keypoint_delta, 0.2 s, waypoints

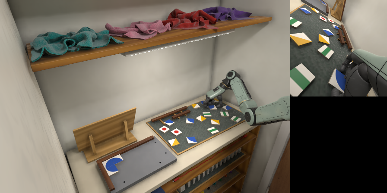R 447 757 1158, 0 100 0, -100 0 -2, 34, tips 20 19 134, 21 93 135, 8 52 89, -14 49 79. Camera 769, -3 48 88, 100 6 0

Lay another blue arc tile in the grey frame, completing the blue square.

R499505500496500499505500499t501501498i501499499m500500500r500500500
